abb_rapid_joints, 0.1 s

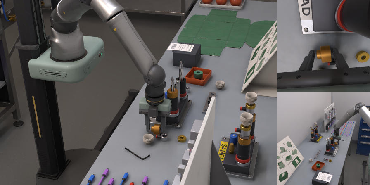R joints 44 52 18 93 -23 39 -108, 522 -290 21, 0 0 -100, 100 6 0, 46. Torso joints 528. Base. Camera 940 -1644 999, -29 82 -50, 95 31 -4
MoveAbsJ [43.9,52.2,18.1,92.6,-22.7,38.9,-108.1], vmax, fine, tool0;
g_MoveTo 46.0;
Set_torso [528.4];
Set_base [0.0,0.0,0.0];

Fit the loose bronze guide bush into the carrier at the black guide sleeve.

g_MoveTo 6.0;
Set_base [0.0,0.2,0.0];
